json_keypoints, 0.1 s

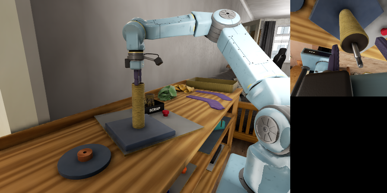R 543 -3 247, 0 0 -100, 51 -86 0, 70. Camera 127 489 361, 58 -77 -26, -80 -60 0
{"arm": {"points": [543.5, -2.9, 367.2, 520.1, 35.8, 247.2, 565.8, -42.2, 247.2]}}

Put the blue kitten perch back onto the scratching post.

{"arm": {"points": [543.8, -1.9, 406.2, 520.3, 36.7, 286.2, 566.1, -41.2, 286.2]}}
